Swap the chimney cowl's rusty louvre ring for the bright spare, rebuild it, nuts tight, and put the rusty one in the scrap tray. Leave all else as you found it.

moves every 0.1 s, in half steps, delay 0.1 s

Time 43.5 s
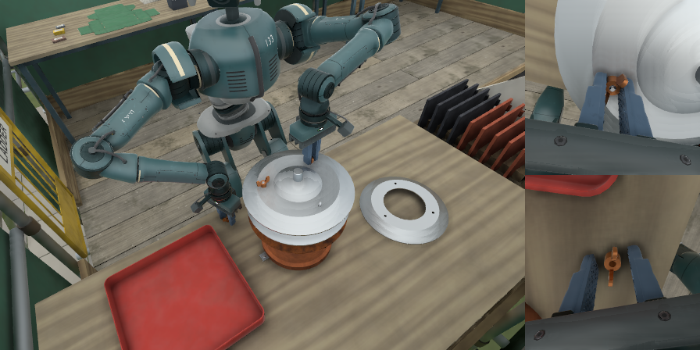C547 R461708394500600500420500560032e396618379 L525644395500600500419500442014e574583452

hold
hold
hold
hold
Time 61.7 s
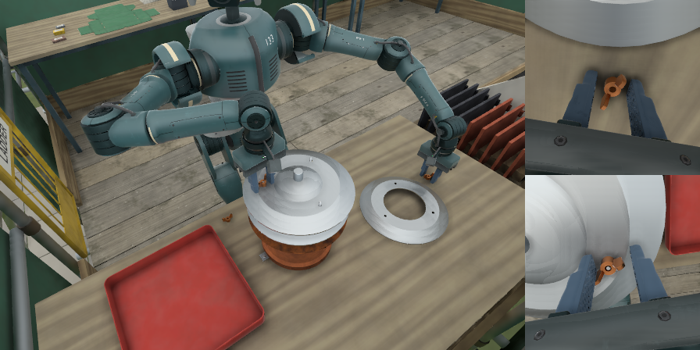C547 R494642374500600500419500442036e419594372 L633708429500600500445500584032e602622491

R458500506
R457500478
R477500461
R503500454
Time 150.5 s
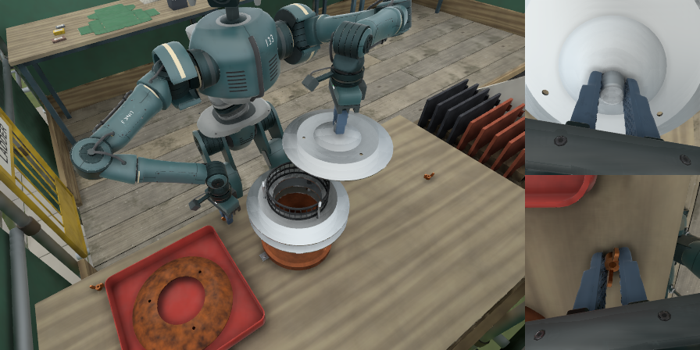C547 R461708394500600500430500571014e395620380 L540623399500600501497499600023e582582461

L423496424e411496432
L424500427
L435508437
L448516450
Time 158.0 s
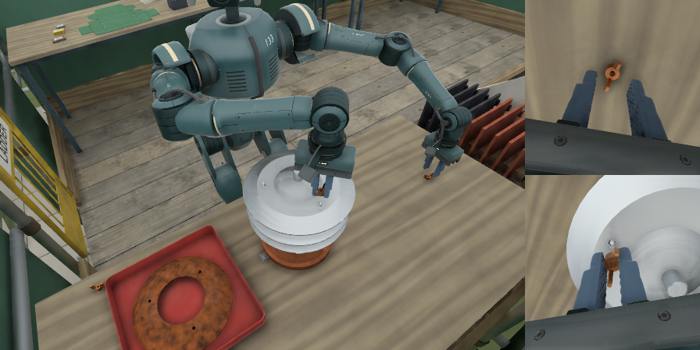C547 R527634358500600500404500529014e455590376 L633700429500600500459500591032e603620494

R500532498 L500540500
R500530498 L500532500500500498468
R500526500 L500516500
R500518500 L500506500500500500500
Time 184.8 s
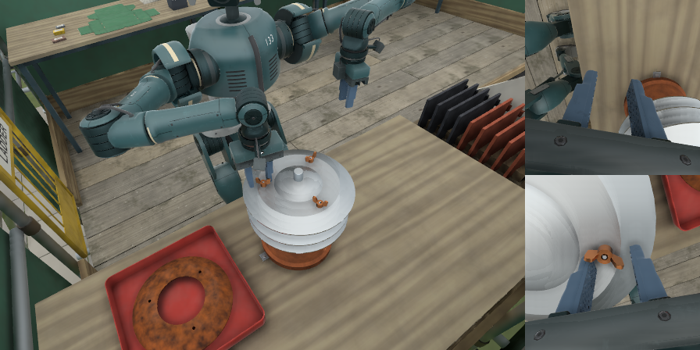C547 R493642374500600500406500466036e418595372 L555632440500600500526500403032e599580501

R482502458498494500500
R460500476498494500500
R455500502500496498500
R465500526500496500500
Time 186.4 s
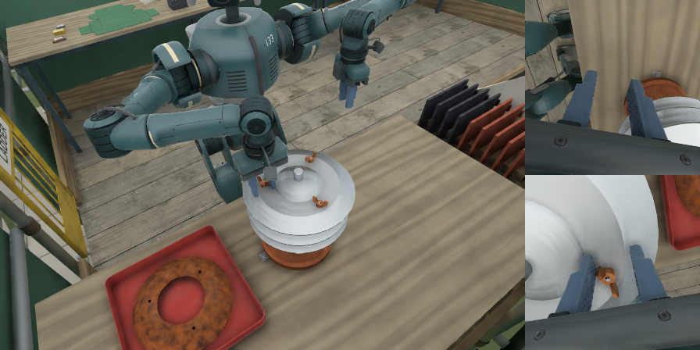C547 R495642369500600500412500453036e420595372 L555632440500600500526500403032e599580501

R478500488500498500500
R457500480500496500500
R454500497500494500500
R461500521500494500500
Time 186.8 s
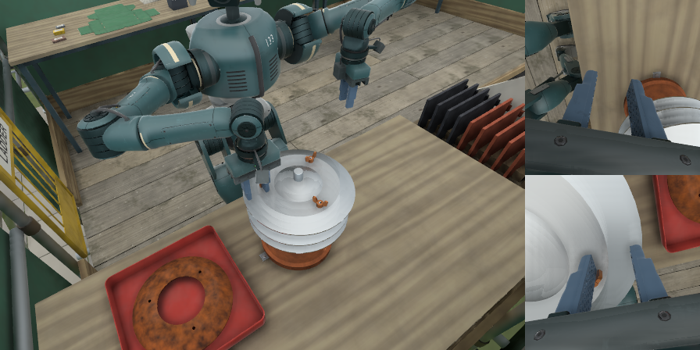C547 R490642367500600500412500452036e416596373 L555632440500600500526500403032e599580502

R473500538500494500500
R484500544
R511500541500494500500
R537500529500494500500
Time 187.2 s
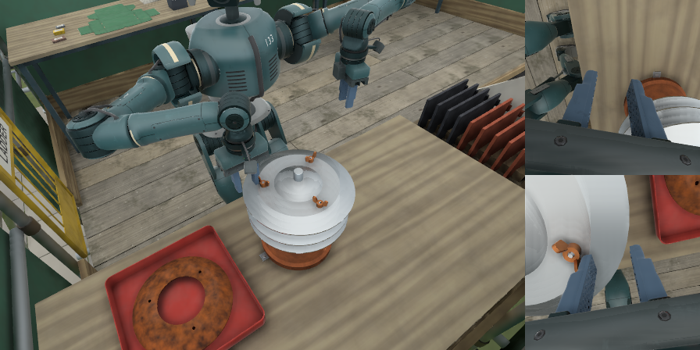C547 R485642374500600500414500449036e410597374 L555632440500600500526500403032e599580501

R546500507502494500500
R541502485502494500500
R528504483
R518508493498494500500e514494499
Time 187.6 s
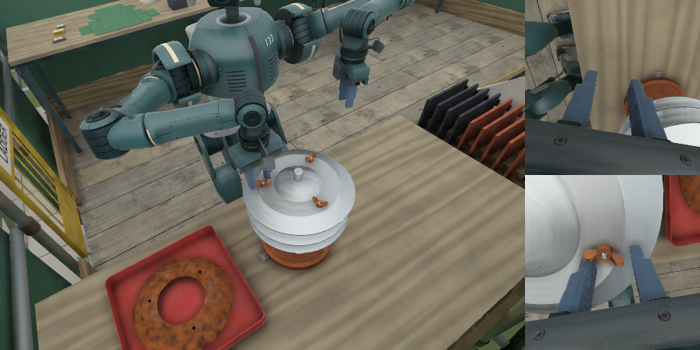C547 R493642375500600500417500445036e418596372 L555632440500600500526500403032e599580501

R508506501498464500500
R502500502500432500500
R500500500500416500500
R500500498500420500500
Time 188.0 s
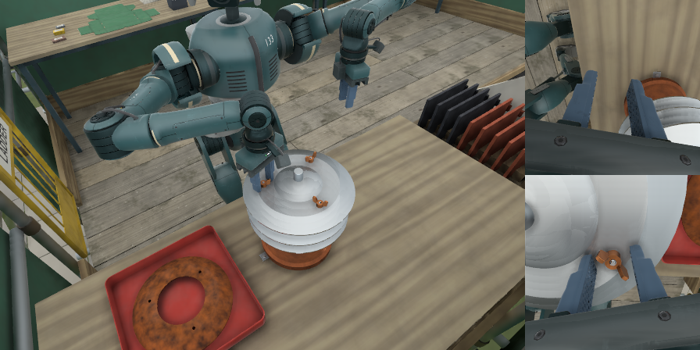C547 R495643375500600500439500421036e420596372 L555632440500600500526500403032e599580501

R500500500500448500500
hold
hold
R500500500500500500464
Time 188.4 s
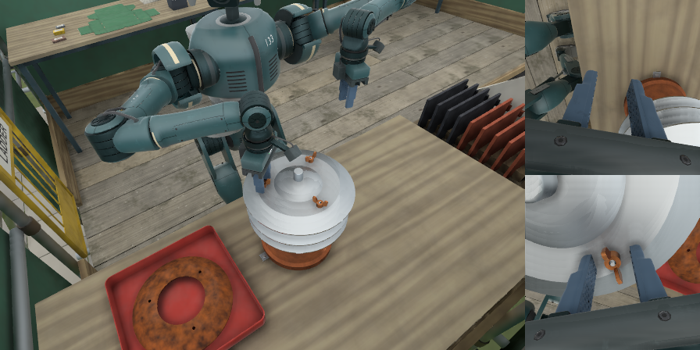C547 R495643375500600500467500406036e420598372 L555632440500600500526500403032e599580501

hold
hold
hold
hold
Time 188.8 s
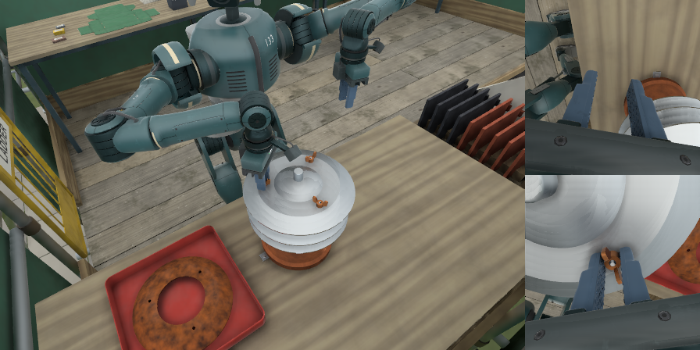C547 R495643375500600500467500406015e420598372 L555632440500600500526500403032e599580501

hold
R500500500500508500500
R500500500500544500500e498490502
R500500500500584500500
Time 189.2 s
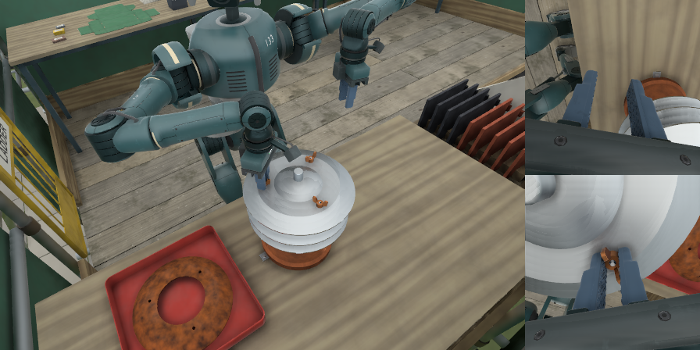C547 R495643375500600500461500408014e420598372 L555632440500600500526500403032e599580501

R500500500500604500500
R500500500500610500500
R500500500500610500500
R500500500500610500500e498490502
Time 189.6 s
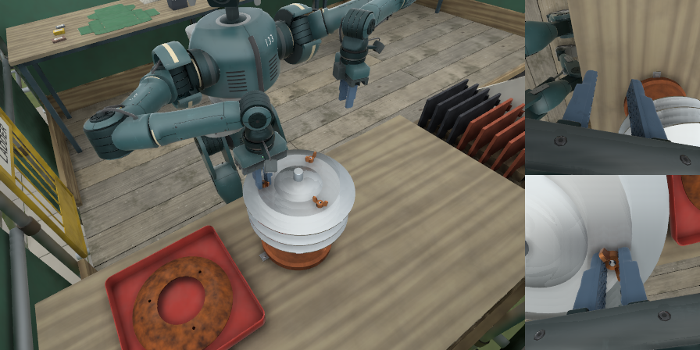C547 R495643375500600500408500460014e420596372 L555632440500600500526500403032e599580501

R500500500500610498500
R500500500500610498500
R500500500500610498500e497486504
R500500500500610500500
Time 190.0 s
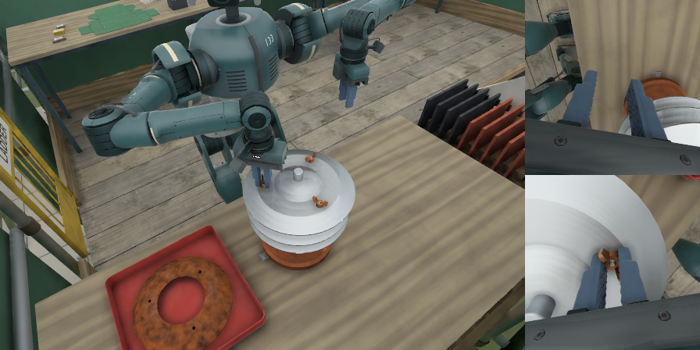C547 R495643375500600500408500538014e420595372 L555632440500600500526500403032e599580501

R500500500500608500500
R500500500500602498500
R500500500500566498500
hold
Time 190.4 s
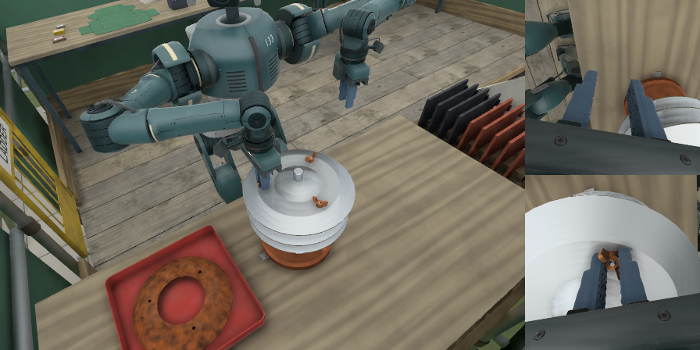C547 R495643375500600500457500590014e419592373 L555632440500600500526500403032e599580501

hold
hold
R500500500500544500500
R500500500500588500500e502488502
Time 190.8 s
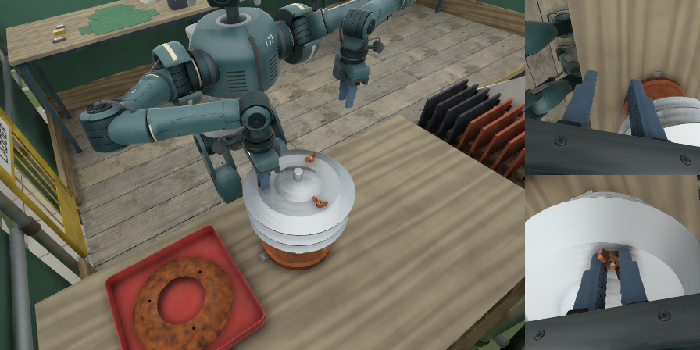C547 R495643375500600500464500593014e419592373 L555632440500600500526500403032e599580501

R500500500500608500500
R500500500500602500500
R500500500500564500500
R500500500500526500500
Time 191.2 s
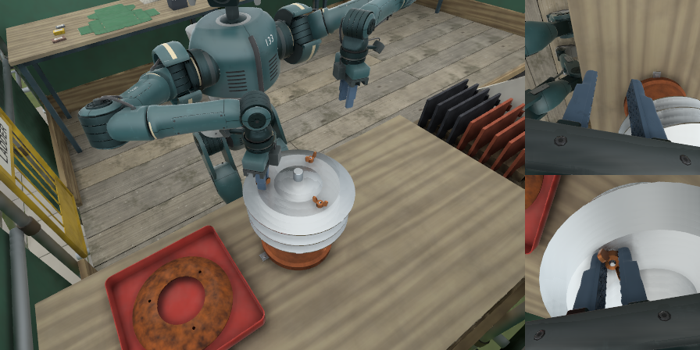C547 R495643375500600500533500594014e419590373 L555632440500600500526500403032e599580501

hold
hold
R500500500500546500500e500492502
R500500500500588500500
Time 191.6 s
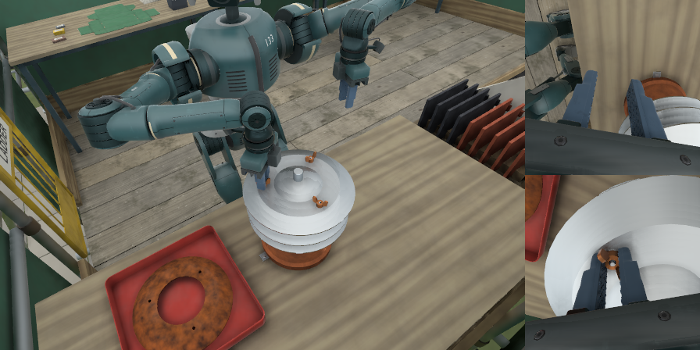C547 R495643375500600500541500591014e419590373 L555632440500600500526500403032e599580501

R500500500500608500500
R500500500500604500500e499486504
R500500500500566500500
R500500500500528500500
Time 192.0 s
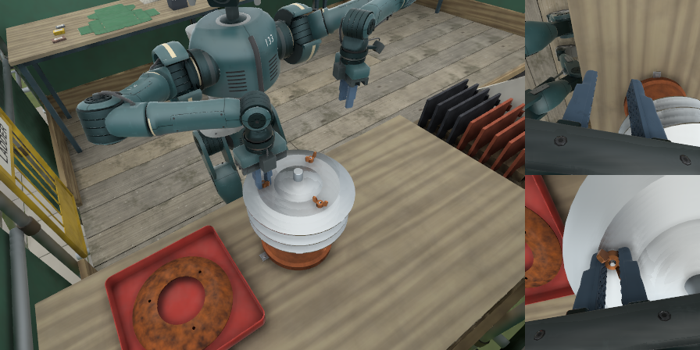C547 R495643375500600500590500544015e419588374 L555632440500600500526500403032e599580501

hold
hold
R500500500500548500500
R500500500500592500500
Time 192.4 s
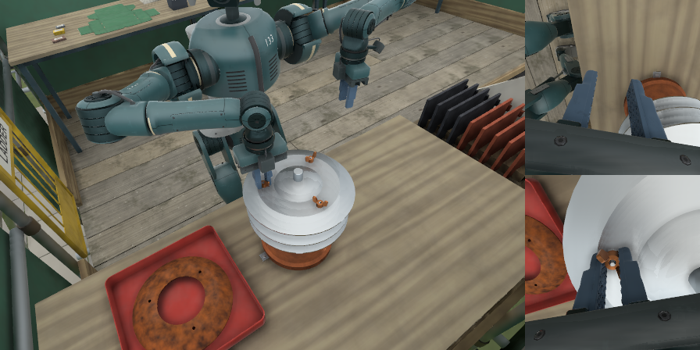C547 R495643375500600500593500537015e419587374 L555632440500600500526500403032e599580501

R500500500500612500500
R500500500500606500500e497482506
R500500500500570500500
hold
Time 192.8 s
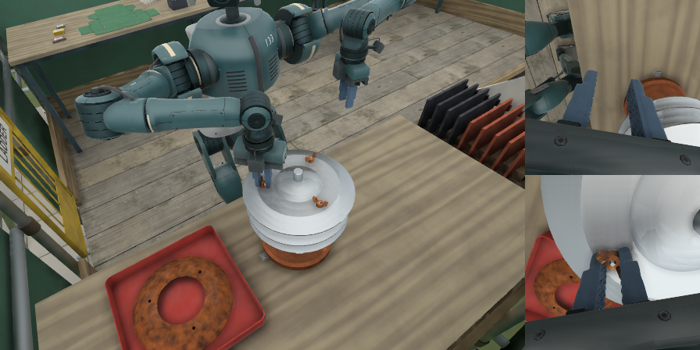C547 R495643375500600500595500470015e419585375 L555632440500600500526500403032e599580501

R500500500500514500500
hold
hold
R500500500500552500500
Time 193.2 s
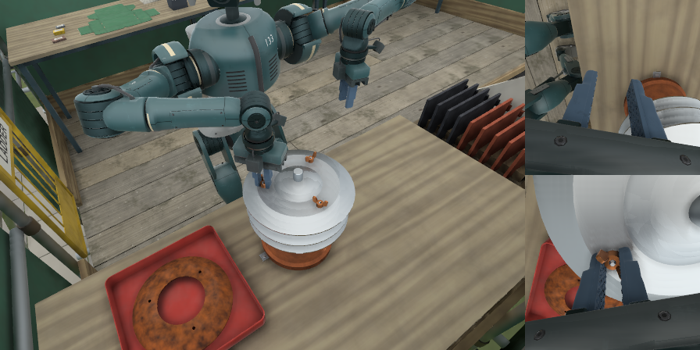C547 R495643375500600500594500465015e419585375 L555632440500600500526500403032e599580501

R500500500500594500500
R500500500500614500500
R500500500500612500500
R500500498500578500500
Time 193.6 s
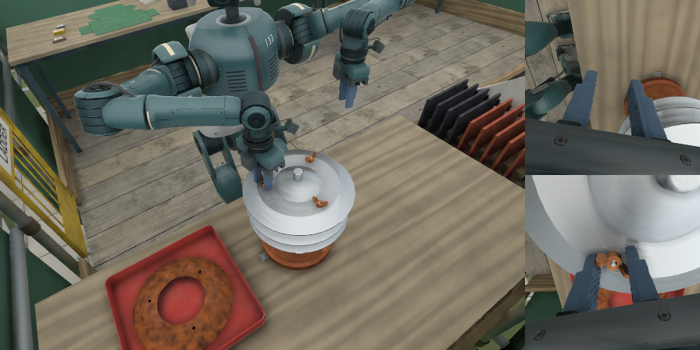C547 R495643376501600501560500420028e419583375 L555632440500600500526500403032e599580501

R492500486500536502500
R491500484500514502500
hold
R491500484497508504512
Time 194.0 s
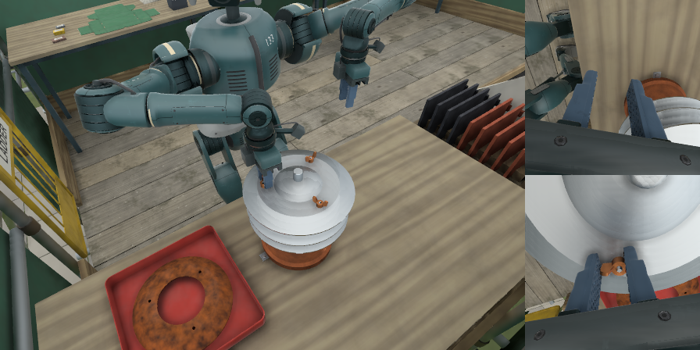C547 R496643377502600501541500409024e420583375 L555632440500600500526500403032e599580502

hold
R488502490499504504500
R491502494
R496498497 L498500498
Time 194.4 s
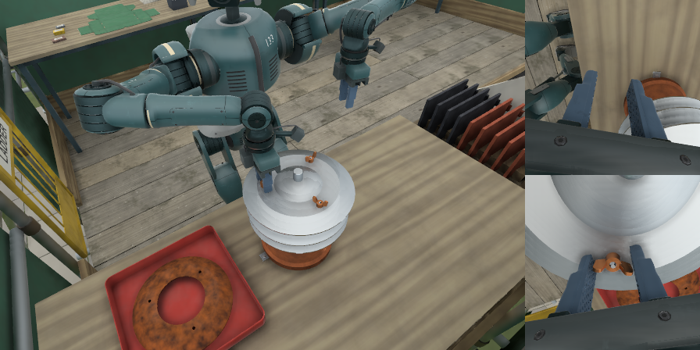C547 R495644375501600500538500408036e419583375 L555632440500600500526500403032e599580501

R500488500 L494500491500498500500
R500472500500498500496e501482506 L486500477
R498448500500494500500 L471498458500498500500
R492426499500488500494 L459498439500496500500
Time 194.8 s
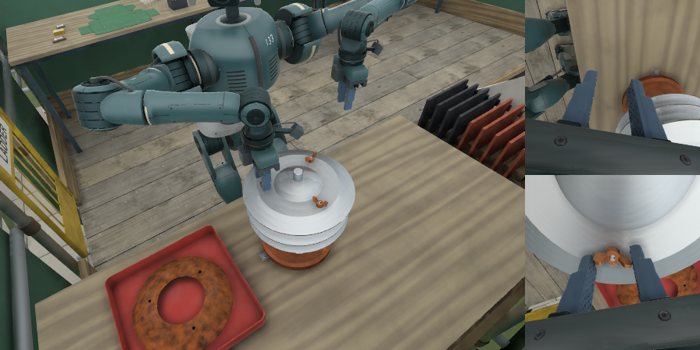C547 R495640375500600500539500408036e419581376 L553632436500600500527500404032e599579498

R470418496500478500500 L449498425500494500500
R442438493500470500500 L445500414500494500500
R419462487500464500500 L440502409500494500500
R405482484500462500500 L439502411500494500500
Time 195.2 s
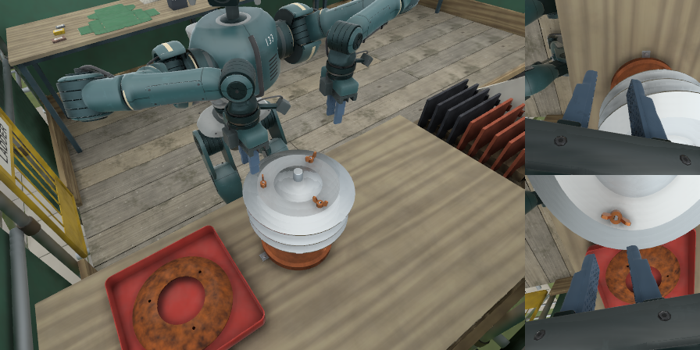C547 R486625373501600500555500416030e413578379 L542632420500600501530501405032e592575480

R401500485500462502500 L441502412498494500500
R401510485500462502503 L445504412498496500500
R401516485500462502500 L453508424498496500500
R401522485500462500500 L462510442500496500500
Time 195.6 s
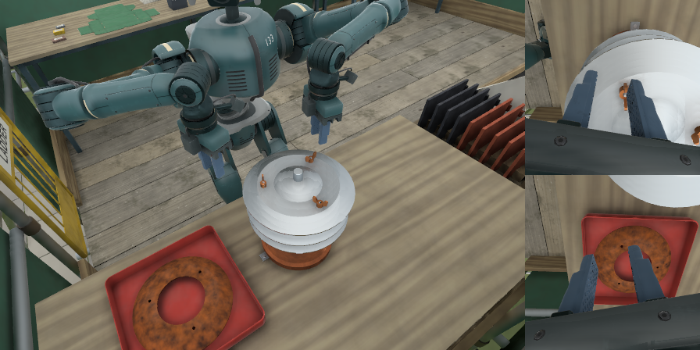C547 R465625370500600500576500435033e395585383 L529633401500600501534500406032e579575462

R405526486500464500500 L478512465
R413526486500466502500 L491512484
R435520490500474502500 L499508496
R458514494500482502500
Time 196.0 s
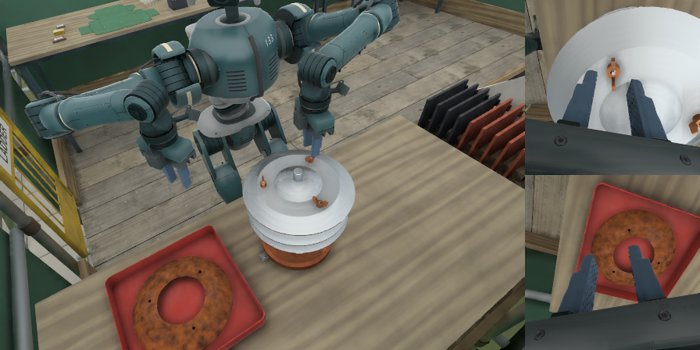C547 R446630367500600500590500456033e379596392 L525635395500600501535501407032e572577454

R480508498
R494502499
R500500500500500500500
hold
R500500500500492500500 L500502498
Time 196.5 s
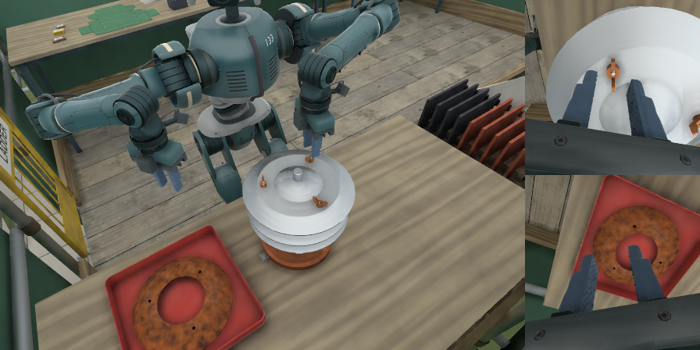C547 R442632366500600500592500462033e375600395 L525635395500600501535500406032e572577454

R500500498500458500500 L500510498498506500500
R500500498500420500500 L500520498500512500500
R502500500500402500500 L500528500500510500500
R500500500500404500500e500496502 L500534500500506500500
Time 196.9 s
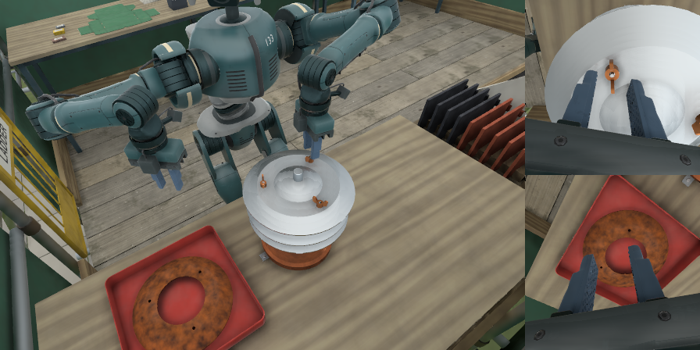C547 R442632366500600500600500491033e375600394 L525637394500600500531500405032e572578454

R500500500500438500500 L500530500e500506498
R500498500 L500520500
L500510500
R500500500500500500500 L500504500
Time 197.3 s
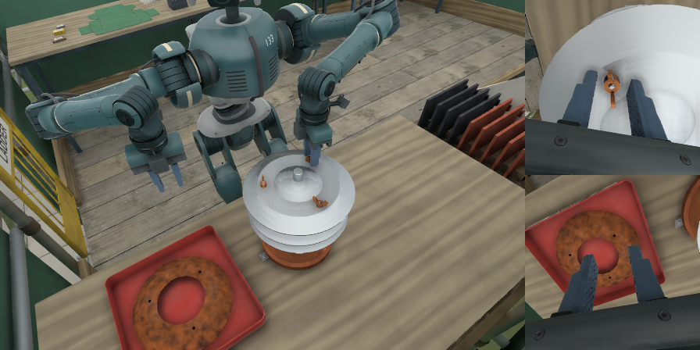C547 R442632366500600500593500536033e375599395 L525643394500600500529500404032e572580453

hold
L500500500500500500468
hold
L500500500
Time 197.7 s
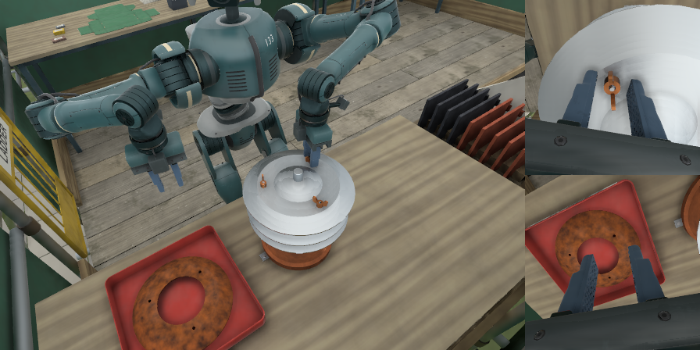C547 R442632366500600500593500536033e375599395 L525644394500600500529500404028e572580453

hold
hold
hold
R500500500500494500500 L500500500500506500500
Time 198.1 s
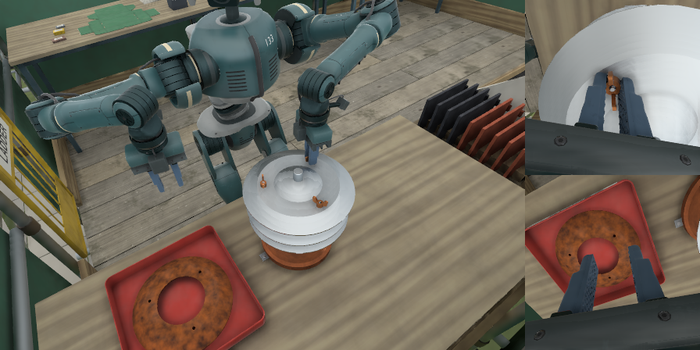C547 R442632366500600500593500536033e375599395 L525644395500600500529500404014e573580453

R500500500500458500500 L500500500500542500500
R500500500500420500500 L500500500500580500500
R500500500498400500500 L500500500498598500500
R500500500498396500500 L500500500498602500500
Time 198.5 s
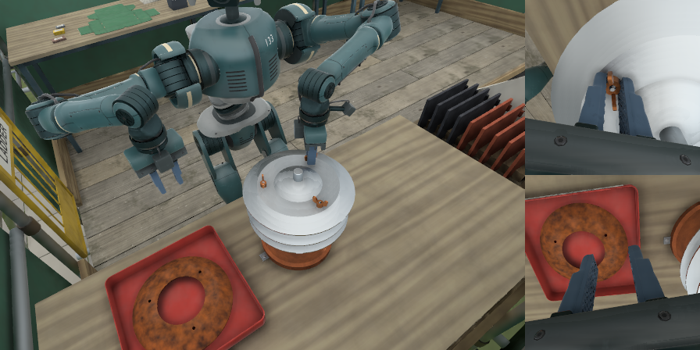C547 R442632366500600500573500568033e375600394 L525644395500600501491500400014e573582453

R500500500500398502500 L500500500498602500500
R500500500500398502500 L500500500498602498500
R500500500500398500500 L500500500498602498500
R500500502500396500500e497496504 L500500500498602500500
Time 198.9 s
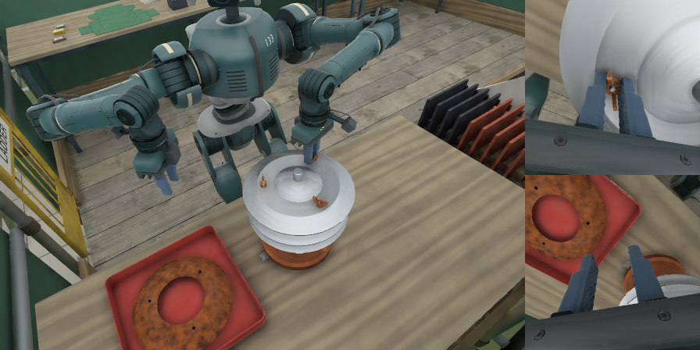C547 R442632366500600500506500600033e376600394 L525644395500600500425500433014e574586452

R500500500500398500500 L500500500500602500500
R500500500500398500500 L500500500500602500500
R500500500500396500500 L500500500498602500500
R500500500500396500500 L502500500498602500500
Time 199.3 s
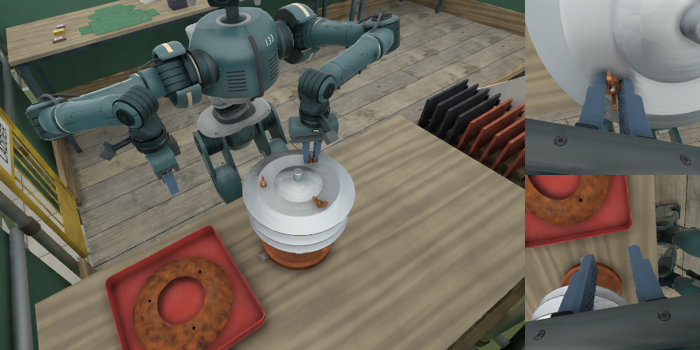C547 R442632366500600500436500577033e375600394 L525644395500600500400500502014e575589451

R500500500500398500500 L502500500498604500500
R500500500500398500500 L502500500500604498500
R500500500498398500500 L502500500500602498500
R500500500498398502500e500496502 L502500500498596498500
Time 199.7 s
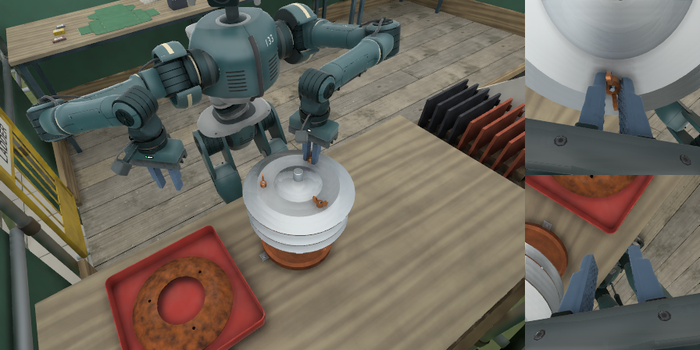C547 R442632366500600500401500512033e376601394 L525644395500600500428500569014e576592451

R500500500500396502500 L502500500498562500500
R502498500500404500500 L502500500500524500500
R502500500500440500500
R500500500500476500500
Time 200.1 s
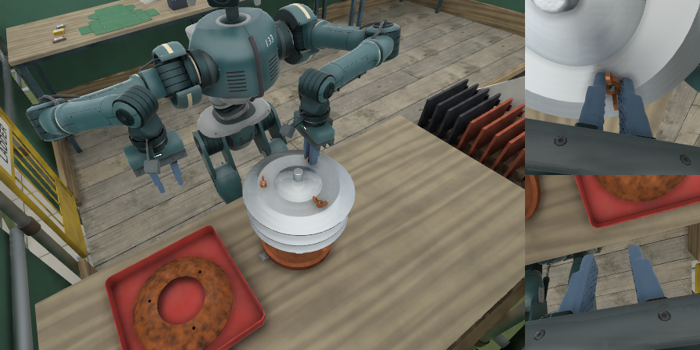C547 R442632366500600500417500444033e376600394 L525644395500600500457500590014e576594451

hold
hold
L502500500500544498500
L502500500500588498500
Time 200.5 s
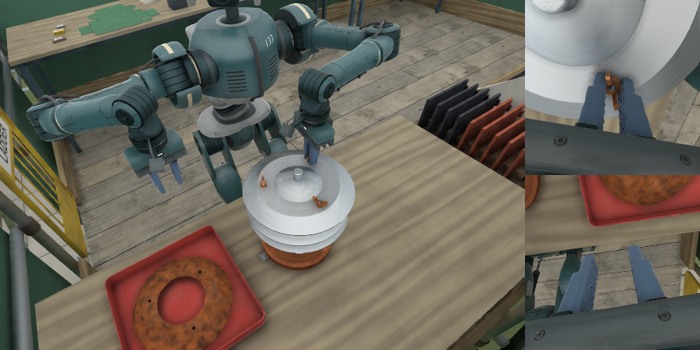C547 R442632366500600500420500441033e376600394 L525644395500600500460500592014e576594451

L502500500500606498500
L502500500498602498500
L502500500498566500500
L502500500500528500500
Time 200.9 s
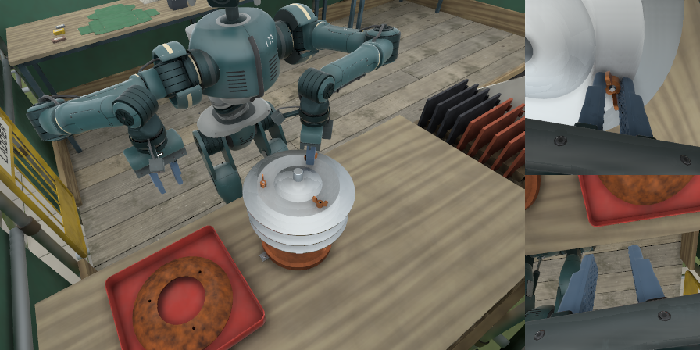C547 R442632366500600500419500441033e376601394 L525644395500600500529500596014e576596450

hold
hold
L502500500500546500500e502494502
L502500500498590498500
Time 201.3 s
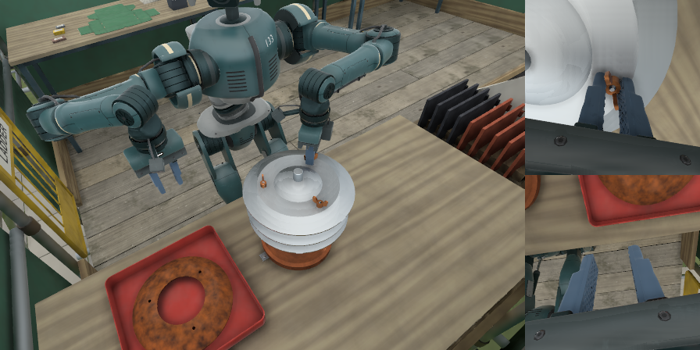C547 R442632366500600500419500441033e376601394 L525644395500600500536500593014e576596450

L502500500498608498500
L500500500498606498500
L496500499498576500500
L489500506
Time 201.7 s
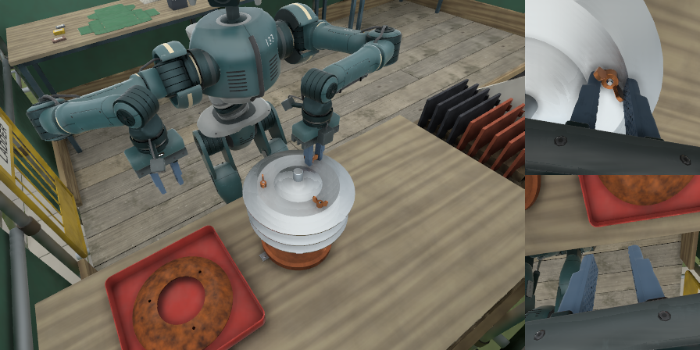C547 R442632366500600500420500441033e376600394 L527644394500600499586500550024e577596450

hold
hold
L488500508504508501513
hold
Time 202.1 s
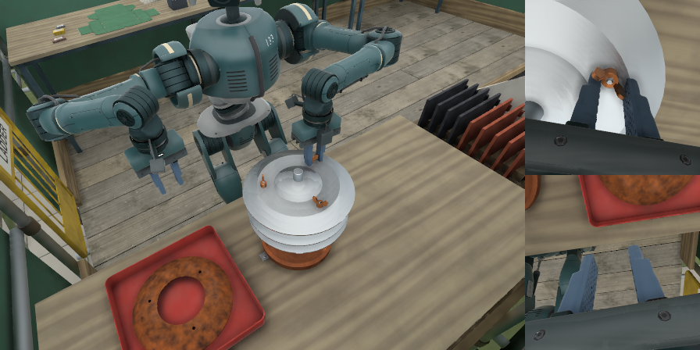C547 R442632366500600500419500441033e375600394 L527644393500600498590501544025e577597451

hold
L495500505
R502500500 L497498506
R512500500 L497488506
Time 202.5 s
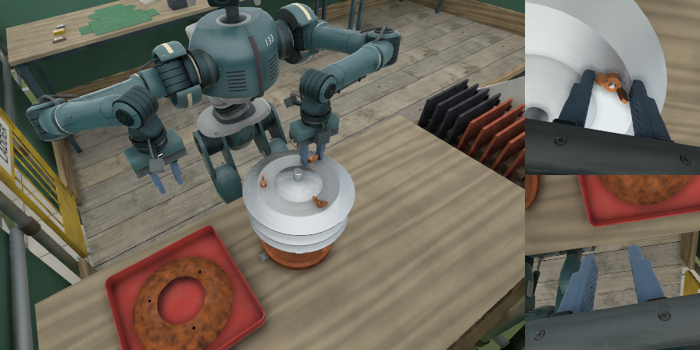C547 R442632366500600500419500441033e375600394 L525644394500600500591500542036e576597450

R527500499 L500474500
R550500495500498500500 L502454500500496500500
R571498493 L502442509500492500514
R589498490500496500500e567458456 L512444535500484500500
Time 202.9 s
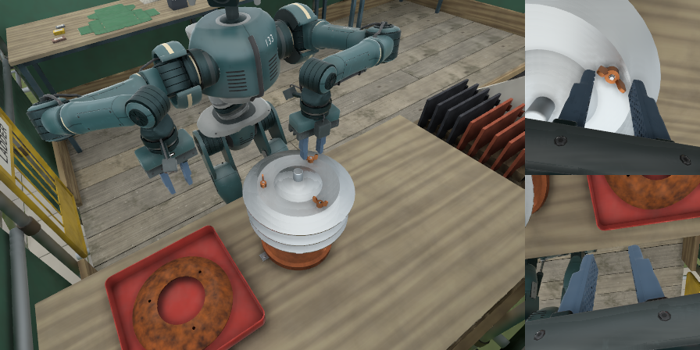C547 R449632366500600500420500440033e379598391 L525636395500600500590500544036e576594450

R598500490500496500500e578458456 L521456561500476500500
R604498489500496500500 L530470587500468500500
R604500489500496500500 L534482600502464500500
R604500489498496500500 L535492606502464500500
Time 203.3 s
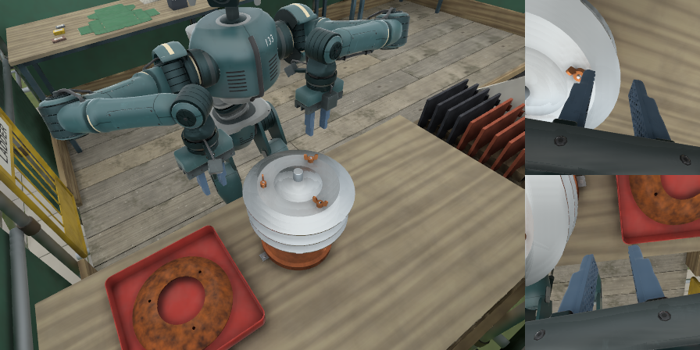C547 R471632363500600501422500438033e396590381 L530628409500600499580500560041e583589458

R602500489498496498500 L534498608502464500500
R604500489500496498500 L536502609502464500500e552498589
R604502489500496500500 L537506607502464500500e549500597
R604502489498496500500 L534508602502466502500e539502597
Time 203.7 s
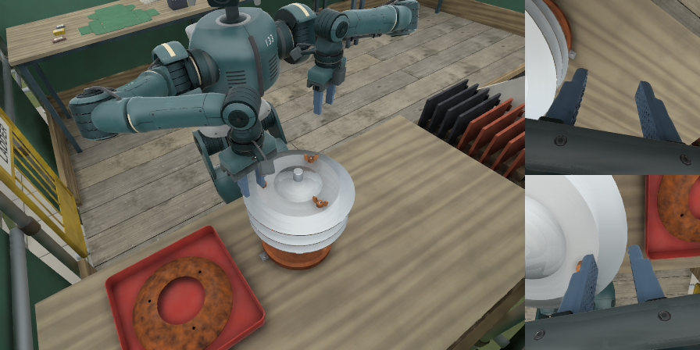C547 R493632361500600501424500436033e416586375 L538627432500600499562500579050e595589476

R602502489498496500500 L531508593502468502500e530508591
R600502488498496498500 L523506572502476500500
R598506488500496498500 L515506548502484500500
R583508489500496500500 L506504522
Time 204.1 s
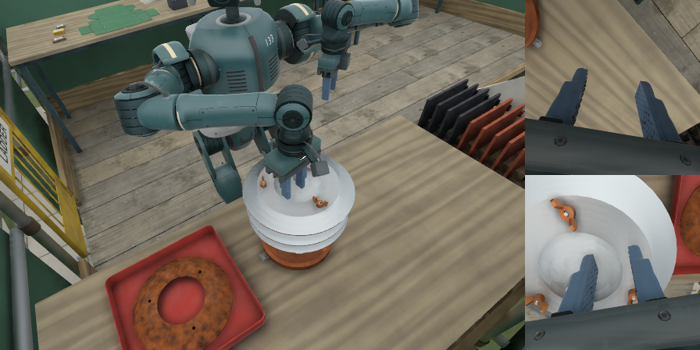C547 R515632359500600500425500433033e439585374 L544629449500600499544501590050e602590495

R567510492
R540510493498498498500
R517512497
R504506499
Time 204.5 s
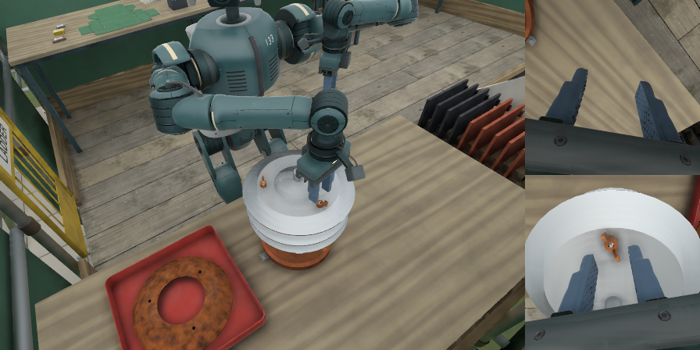C547 R527635358500600500427500432033e454586377 L545629451500600500543500591050e602591498

hold
hold
hold
R498518498500502500500
R500536498500504500500
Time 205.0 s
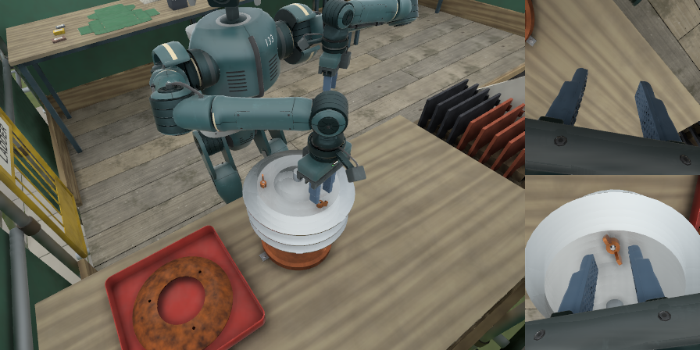C547 R527635358500600500427500432033e454587377 L545629451500600500543500590050e602591497

R500542498500504502500e498510498
R500536500
R500518502
hold
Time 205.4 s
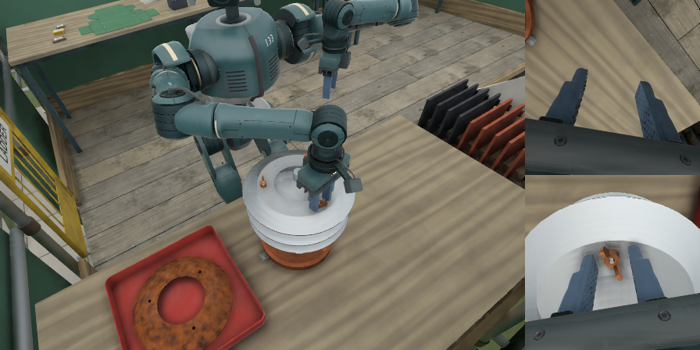C547 R527643358500600500425500434033e454589376 L545629451500600500543500590050e602591497

R500500498
R500500500500500500467
hold
R500500500
